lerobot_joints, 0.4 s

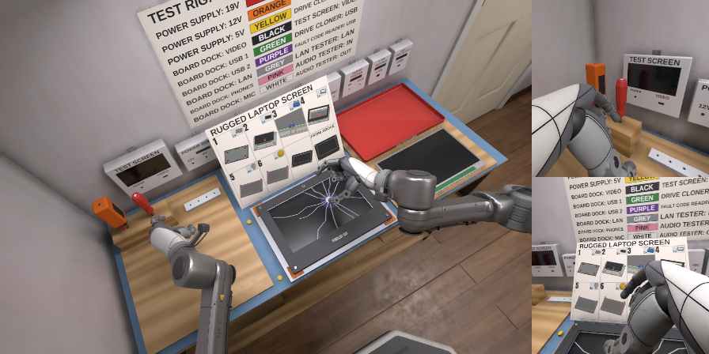R joints 45 31 -50 117 11 -66 97, 668 26 988, 28 64 -72, 96 -15 24, 46, tips 12 8 133, 16 94 134, 7 47 80, -11 43 71. L joints 34 54 -31 92 12 -54 103, 800 438 947, 60 -26 -75, -62 -74 -24, 43, tips 12 -10 131, 16 -92 132, 6 -47 80, -11 -44 71. Torso joints 679. Base. Camera 335 300 1726, 51 -17 -85, -46 -88 -10
{"right_j1.pos": 45.3, "right_j2.pos": 30.9, "right_j3.pos": -49.6, "right_j4.pos": 116.8, "right_j5.pos": 11.0, "right_j6.pos": -66.3, "right_j7.pos": 97.2, "right_grip.pos": 44, "right_thumb_x.pos": 11.8, "right_thumb_y.pos": 8.3, "right_thumb_z.pos": 133.0, "right_index_x.pos": 16.1, "right_index_y.pos": 93.6, "right_index_z.pos": 134.2, "right_middle_x.pos": 7.0, "right_middle_y.pos": 47.0, "right_middle_z.pos": 80.0, "right_ring_x.pos": -10.7, "right_ring_y.pos": 43.4, "right_ring_z.pos": 71.1, "left_j1.pos": 33.8, "left_j2.pos": 54.2, "left_j3.pos": -31.3, "left_j4.pos": 92.1, "left_j5.pos": 12.0, "left_j6.pos": -54.3, "left_j7.pos": 103.4, "left_grip.pos": 42, "left_thumb_x.pos": 12.2, "left_thumb_y.pos": -9.9, "left_thumb_z.pos": 130.6, "left_index_x.pos": 16.4, "left_index_y.pos": -91.9, "left_index_z.pos": 132.1, "left_middle_x.pos": 6.5, "left_middle_y.pos": -47.0, "left_middle_z.pos": 80.2, "left_ring_x.pos": -10.6, "left_ring_y.pos": -43.5, "left_ring_z.pos": 70.9, "t1.pos": 679.2, "forward.pos": 0.0, "left.pos": 0.0, "turn_left.pos": 0.0}

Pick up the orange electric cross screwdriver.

{"right_j1.pos": 40.9, "right_j2.pos": 28.9, "right_j3.pos": -46.7, "right_j4.pos": 116.9, "right_j5.pos": 5.1, "right_j6.pos": -58.5, "right_j7.pos": 101.1, "right_grip.pos": 45, "right_thumb_x.pos": 11.8, "right_thumb_y.pos": 7.9, "right_thumb_z.pos": 132.4, "right_index_x.pos": 16.1, "right_index_y.pos": 93.3, "right_index_z.pos": 134.2, "right_middle_x.pos": 7.1, "right_middle_y.pos": 47.1, "right_middle_z.pos": 79.6, "right_ring_x.pos": -10.7, "right_ring_y.pos": 43.5, "right_ring_z.pos": 70.8, "left_j1.pos": 31.2, "left_j2.pos": 49.0, "left_j3.pos": -23.5, "left_j4.pos": 86.0, "left_j5.pos": 1.4, "left_j6.pos": -52.9, "left_j7.pos": 115.6, "left_grip.pos": 42, "left_thumb_x.pos": 12.3, "left_thumb_y.pos": -10.6, "left_thumb_z.pos": 130.7, "left_index_x.pos": 16.6, "left_index_y.pos": -91.6, "left_index_z.pos": 132.1, "left_middle_x.pos": 6.4, "left_middle_y.pos": -47.0, "left_middle_z.pos": 80.3, "left_ring_x.pos": -10.6, "left_ring_y.pos": -43.5, "left_ring_z.pos": 71.0, "t1.pos": 679.1, "forward.pos": 0.0, "left.pos": 0.0, "turn_left.pos": 0.0}
